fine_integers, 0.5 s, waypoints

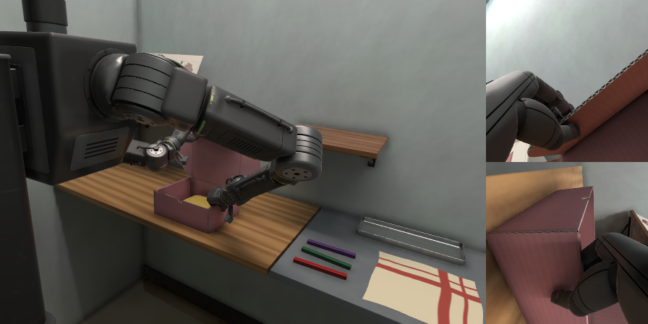R 515 -114 68, 65 11 -75, -2 99 13, 5, tips 13 29 104, 17 46 105, 4 46 105, -10 48 102, -24 40 92. L 606 39 285, 96 -8 -26, -26 2 -97, 0, tips 12 -34 104, 19 -44 105, 3 -45 104, -10 -45 102, -22 -44 91. Base. Camera -332 -563 528, 87 39 -29, 42 -90 7
51452,-11426,6787,366,24306,1664,452,1291,2881,10432,1735,4592,10547,369,4594,10528,-1034,4757,10163,-2367,4039,9211,60555,3903,28524,-13520,14699,-11302,0,1221,-3365,10384,1858,-4446,10498,264,-4475,10426,-1049,-4463,10220,-2220,-4418,9130,0,0,0

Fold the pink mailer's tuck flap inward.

51451,-11475,6781,386,24315,1678,0,1562,4765,9743,1676,3606,10134,411,3587,9969,-1013,4574,10088,-2359,4036,9211,61561,3837,25867,-12353,13420,-12151,0,1187,-4700,9872,1739,-3641,10178,440,-3797,10102,-967,-3902,9981,-2208,-4406,9127,4,11,-1
